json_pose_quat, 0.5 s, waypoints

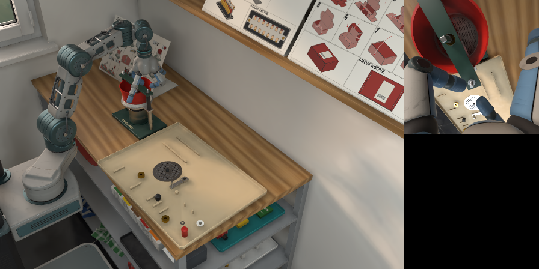R 584 120 227, 0 0 -100, 41 -91 0, 29, tips 0 -24 127, 124 0 138, 0 24 127, -124 0 138. Base. Camera -185 -1282 1263, 47 62 -63, 80 -60 1
{"arm": {"position": [0.584, 0.120, 0.227], "rotation": [0.001, 0.978, 0.208, 0.000], "gripper": 0.029, "thumb": [0.000, -0.024, 0.127], "index": [0.124, 0.000, 0.138], "middle": [0.000, 0.024, 0.127], "ring": [-0.124, 0.000, 0.138]}, "base": [0.000, 0.000, 0.000]}

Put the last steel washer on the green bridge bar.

{"arm": {"position": [0.520, -0.058, 0.177], "rotation": [0.001, 0.986, 0.165, -0.001], "gripper": 0.030, "thumb": [0.000, -0.025, 0.127]}}
